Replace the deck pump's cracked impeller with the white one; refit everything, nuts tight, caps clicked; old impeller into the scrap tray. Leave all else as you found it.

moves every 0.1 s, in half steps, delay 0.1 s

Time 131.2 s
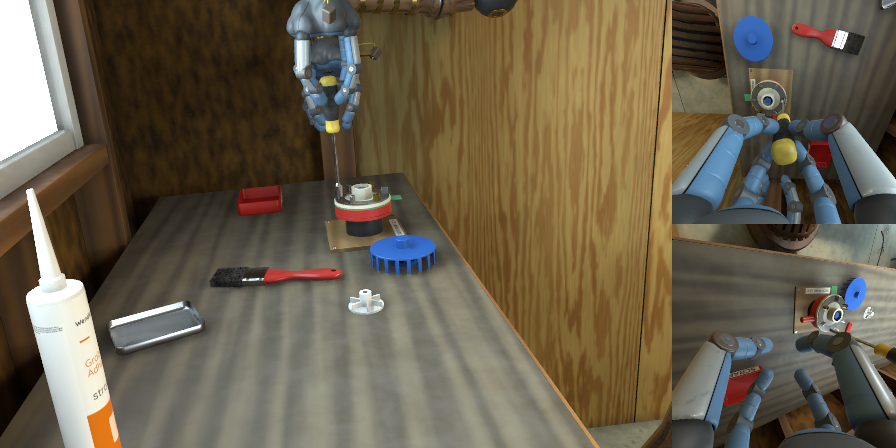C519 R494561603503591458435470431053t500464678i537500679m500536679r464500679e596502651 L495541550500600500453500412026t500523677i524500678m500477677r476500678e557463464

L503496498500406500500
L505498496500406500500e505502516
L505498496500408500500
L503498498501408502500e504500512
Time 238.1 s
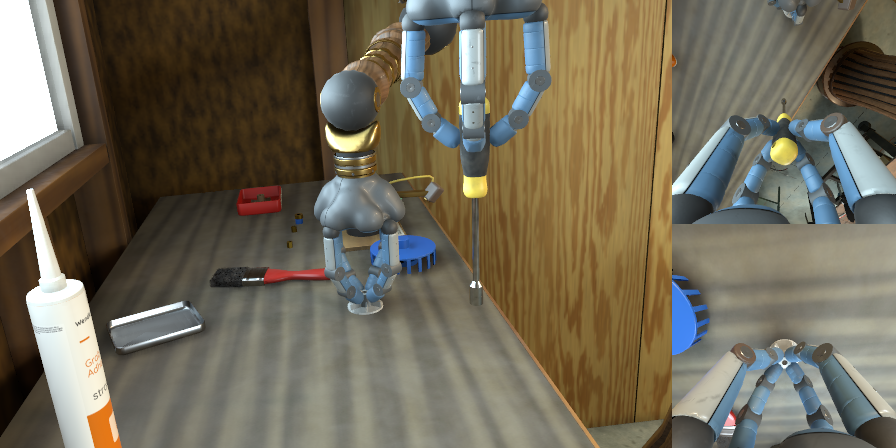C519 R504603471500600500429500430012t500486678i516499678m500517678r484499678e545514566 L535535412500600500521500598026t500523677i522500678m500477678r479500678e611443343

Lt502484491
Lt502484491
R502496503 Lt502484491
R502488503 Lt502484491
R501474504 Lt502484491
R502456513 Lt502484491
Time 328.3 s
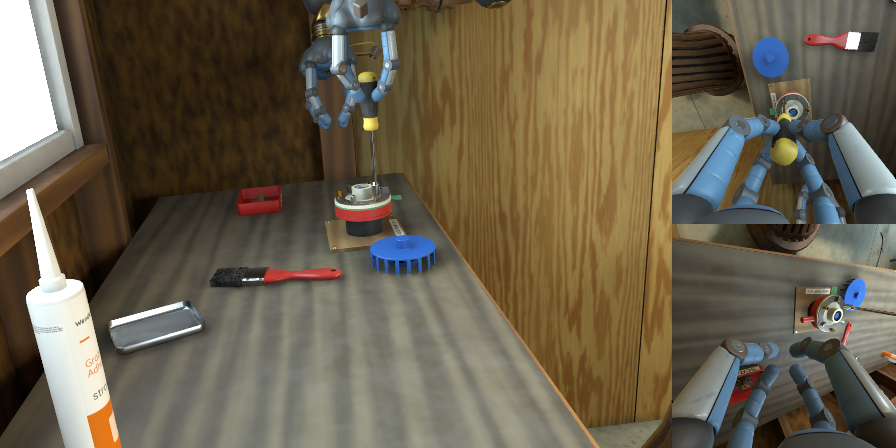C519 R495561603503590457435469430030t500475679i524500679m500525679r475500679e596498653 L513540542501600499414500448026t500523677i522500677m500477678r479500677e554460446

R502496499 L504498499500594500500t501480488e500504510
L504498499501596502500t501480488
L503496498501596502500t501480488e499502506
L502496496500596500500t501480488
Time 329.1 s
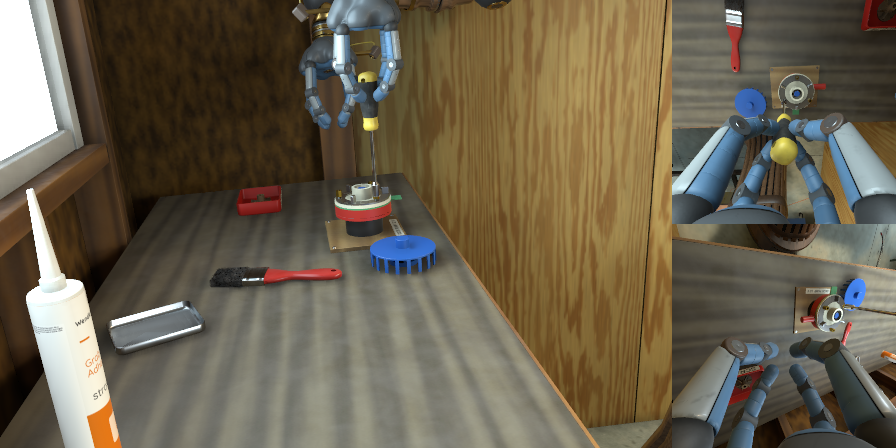C519 R494561604503590457435469430030t500475679i524500679m500525679r475500679e596498653 L513540542499600500439500580028t500524678i523500678m500476678r478500678e554461445

L503498498500528500500t500501500i501500500m500499500r499500500
Lt500502499i502500499m500498499r498500499
L503498498t500503499i503500499m500497499r497500499
hold
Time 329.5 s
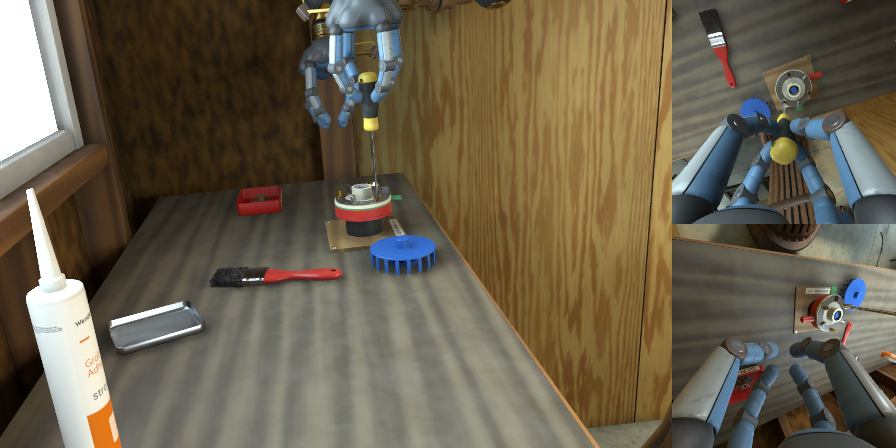C519 R494561604503590457435469430030t500475679i524500679m500525679r475500679e596498653 L513540542499600500450500587033t500527677i525500677m500474677r475500677e554461445

L503498498500494500500t500502501i504500501m500497501r496500501
L503498498500462500500i504500501m500497501r496500501
L503500498500426500500t500502501i503500501r496500501e500500510
L503502498500408500500i502500501m500498501
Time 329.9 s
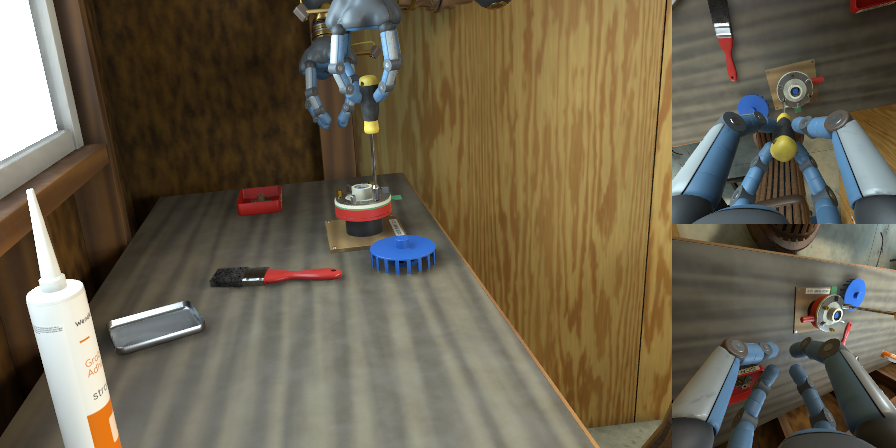C519 R494561604503590457435469430030t500475679i524500679m500525679r475500679e596498653 L513540542500600500427500569039t500529678i529500678m500471678r471500678e554461445

L503500498500406500500t500501501e499502513
L503500498500406500500t500501501r499500501
L503500498500404500500i501500500e500502510
L504500499500404500500
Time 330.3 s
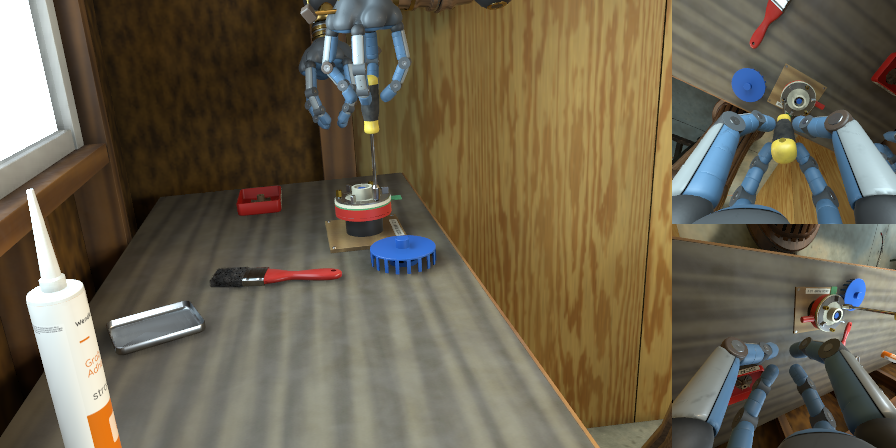C519 R494561604503590457435469430030t500475679i524500679m500525679r475500679e596498653 L513540541500600499401500512041t500531679i530500679m500469679r469500679e554461445

L503498498501404502500e498502511
L503498498500404500500
L503498498500406500500e500502510
L503500498500406500500
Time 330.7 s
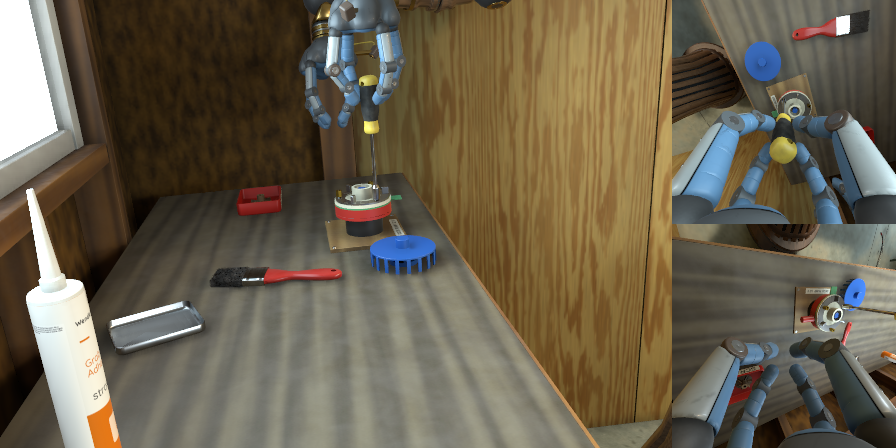C519 R494561604503590457435469430030t500475679i524500679m500525679r475500679e596498653 L513541542500600500424500435042t500531679i531500679m500469679r469500679e554461445

L503498498500404500500e500500510
L503498498500404500500
L503496498500406500500e500500510
L503498498500406500500
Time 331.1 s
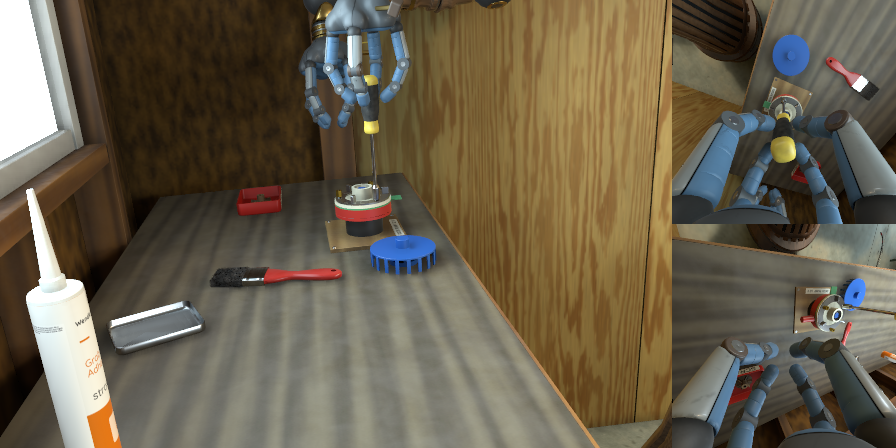C519 R494561604503590457435469430030t500475679i524500679m500525679r475500679e596498653 L513541541500600500487500401042t500531679i531500679m500469679r469500679e554461445

L503498498500404500500e500500510
L504500499500404500500
Re489500495 L503498498500406500500e500498510
L503498498500406500500
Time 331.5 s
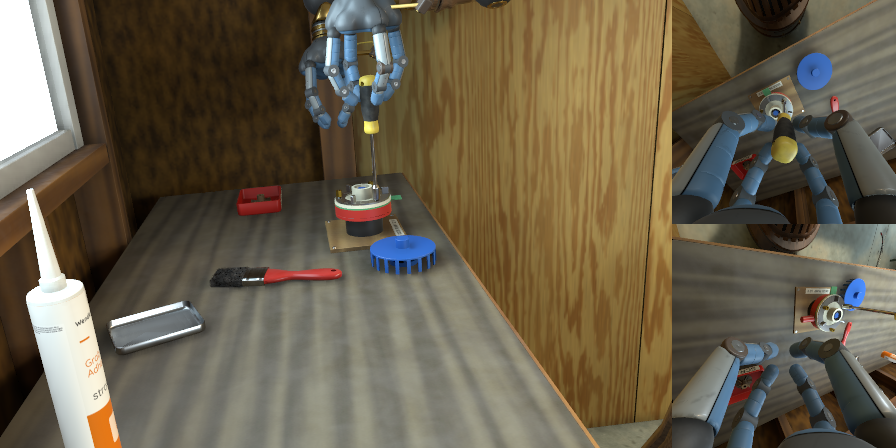C519 R494561604503590457435469430030t500475679i524500679m500525679r475500679e596497653 L513541542500600500549499413042t500531679i531500679m500469679r469500679e554460445

Re490500497 L503496498500404500500e500498507
L503498498500404500500
L503498498500406500500e502498506
L503498498501406502500
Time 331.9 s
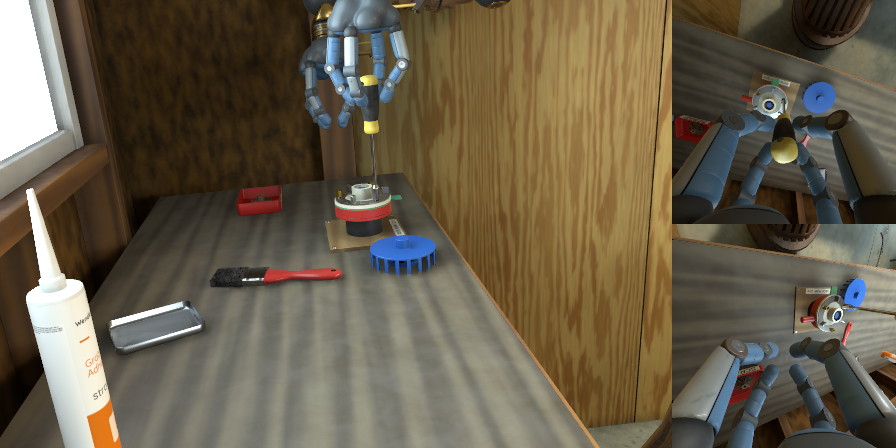C519 R494561604503590457435469430030t500475679i524500679m500525679r475500679e596497653 L513541542501600500597499476042t500531679i531500679m500469679r469500679e554459446

L503496498501404502500
L505498496500406500500e500502510
Re491506491 L505498496500408500500
L504498499500408500500e501496512
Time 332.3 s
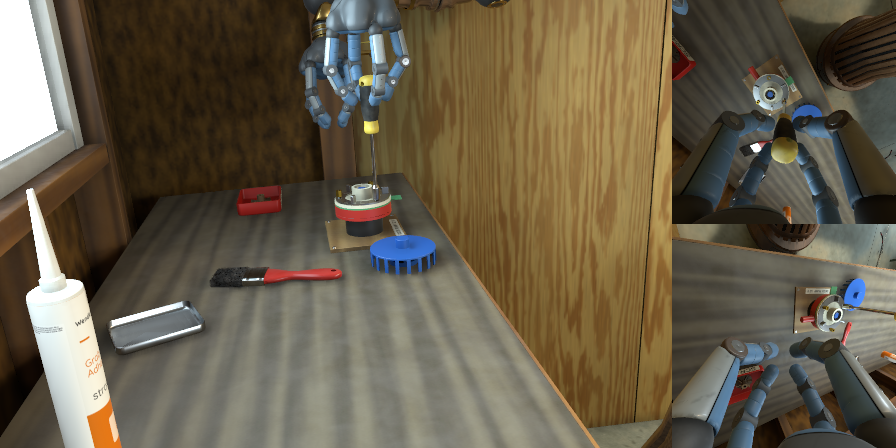C519 R494560604503590457435469430030t500475679i524500679m500525679r475500679e596497653 L513540541500600500592500538042t500531679i531500679m500469679r469500679e554459445

L503500498502406499500
L502496499501406502500t500496500i497500500m500504500r504500500e500498510
L503498498500406500500t500495500i496500500m500505500r506500500
L506498498500412500500t500495500i495500500m500505500e501494512
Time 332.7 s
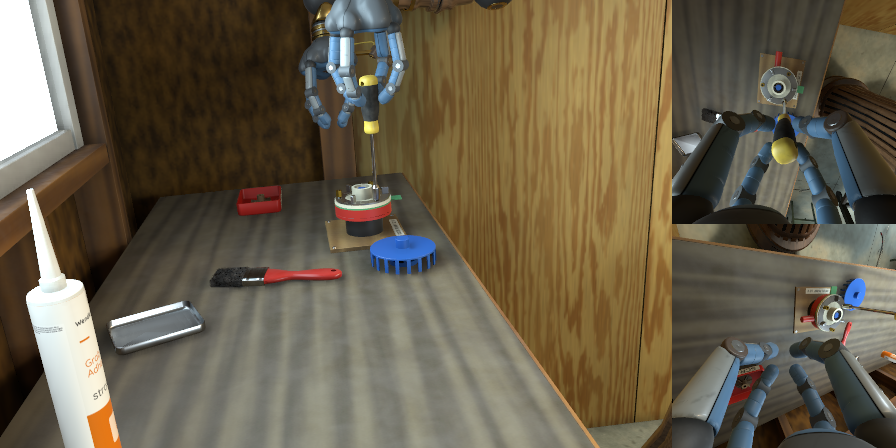C519 R494561604503590457435469430030t500475679i524500679m500525679r475500679e596498652 L513540542500600500536500593036t500528679i529500679m500472679r472500679e554457445

L505498496500444500500t500495500i495500500m500505500r505500500
L503496498501488502500i495500500
L503498498501538502500t500494496i493500496m500509495r509500495
L503498498500578500500t500489493i485500491m500517490r517500490
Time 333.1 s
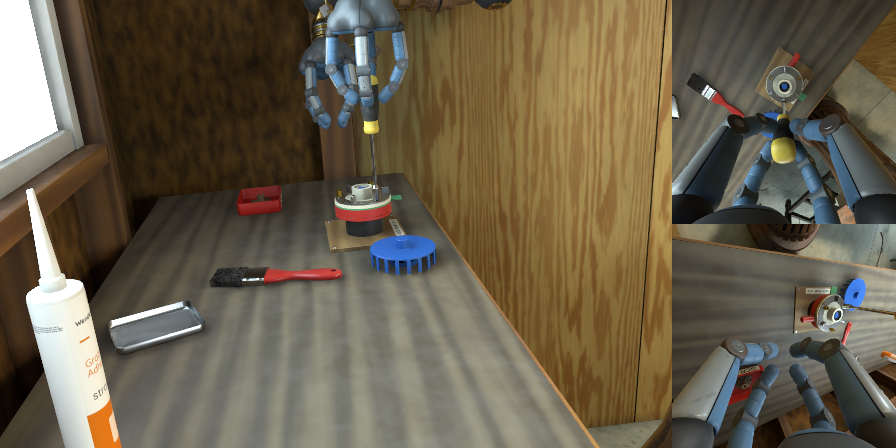C519 R494561604503590457435469430030t500475679i524500679m500525679r475500679e596498653 L513541542500600501525500597030t500524679i525500679m500475679r475500679e554457445

L503498498500594500500i485500491m500518490r517500490e499512513
L502496499500596500500t500487493i482500490m500520489r520499489
L503496498500596500500t500486492i481501489m500521488r521499488e501504509
L504496499500596500500
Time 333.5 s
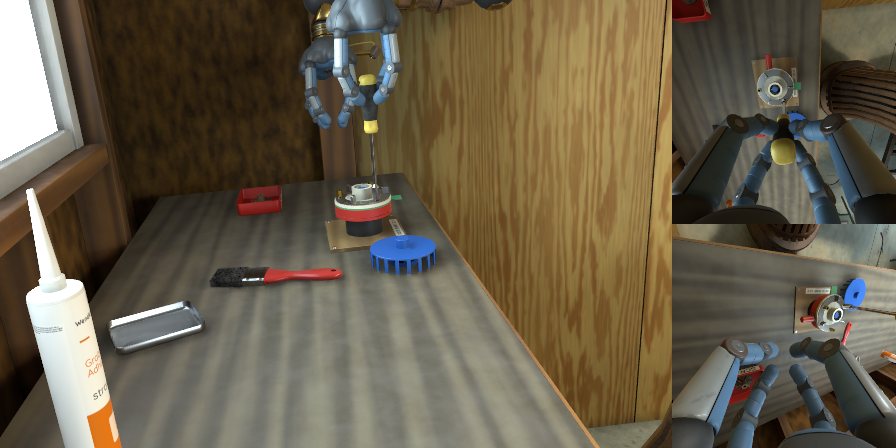C519 R494561604503590457435469430030t500475679i524500679m500525679r475500679e596499653 L513541541500600500583499556027t500523678i524499677m500476678r477501678e554458445

L503496498500594500500t500486493e501504509
L503496498500594500500
L503496498500596500500
L503498498500596500500e501508509
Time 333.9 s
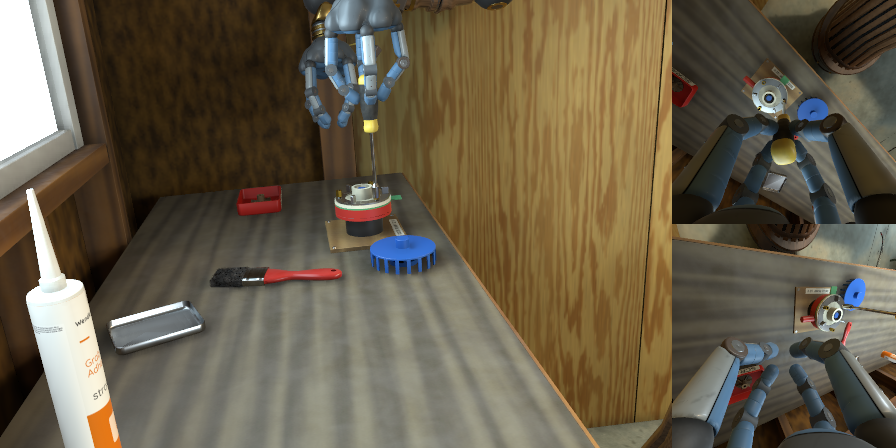C519 R494561604503590457435469430030t500475679i524500679m500525679r475500679e596498653 L513540541501600500599499486027t500523678i524499677m500476678r477501678e554459445

L503498498501594502500
L503498498500594500500i481502490r521498488e501506509
L503498498500596500500
L503498500500596500500e503502510
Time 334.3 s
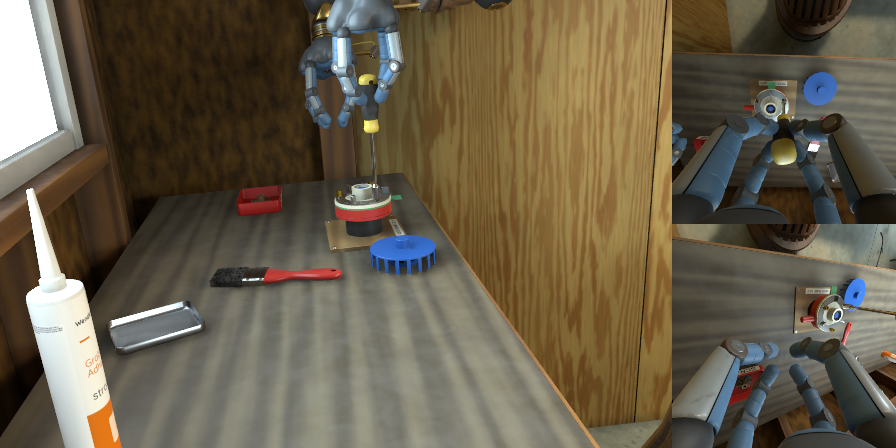C519 R494561604503590457435469430030t500475679i524500679m500525679r475500679e596498653 L513541541501600500565499424027t500523678i524499677m500476678r477501678e554460445

L504498499500594500500
L503496498500594500500e501504509
L503496498501596502500
L503498498501596502500r521497488e500506510
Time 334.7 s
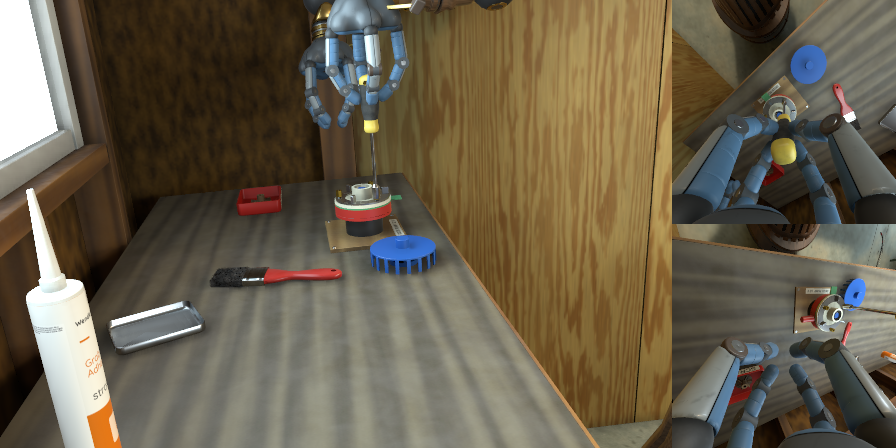C519 R494561604503590457435469430030t500475679i524500679m500525679r475500679e596498653 L513541542500600500498500400027t500523678i524499677m500476678r477501678e554460445

L503498498500596500500
L503498498500594500500e500506510
L504498499500594500500
L504496499500596500500e500502507
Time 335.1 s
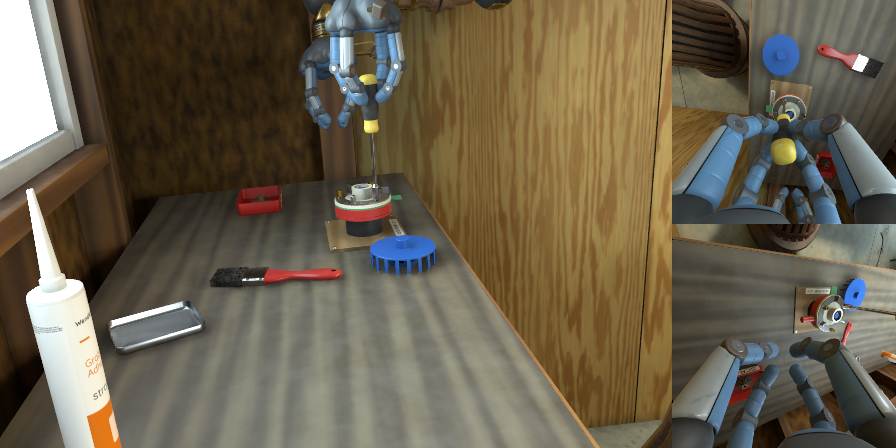C519 R494561604503590457435469430030t500475679i524500679m500525679r475500679e596498653 L513541542500600499432500427027t500523678i524499677m500476678r477500678e554461446

L503498498501596502500
L503498498501594502500e499502508
L505496496500594500500i481503489m500522488r521496488
L503496498500596500500e500502510
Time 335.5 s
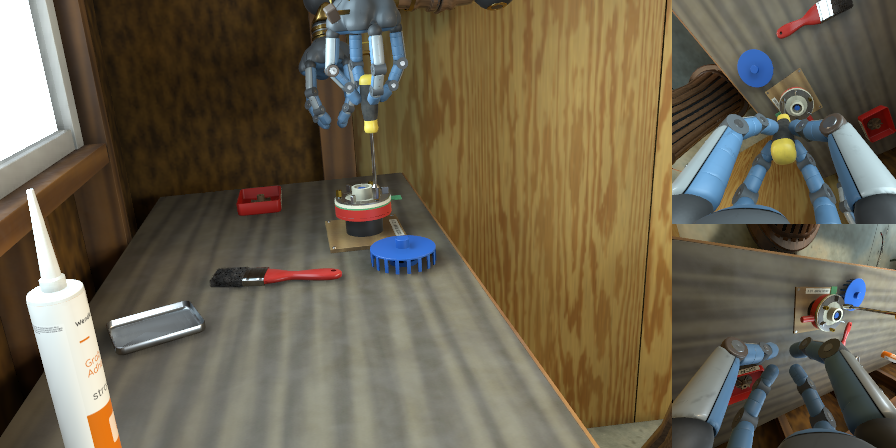C519 R494561603503590457435469430030t500475679i524500679m500525679r475500679e596498653 L513541542500600499400500491027t500523678i524500677m500476678r477500678e554461445

L503498498500596500500
L503496498500594500500e500502507
L503496498500594500500t500492496i489502495m500512494r512498494
L503498498501596502500t500499500i499500500m500501500r501500500e499504508
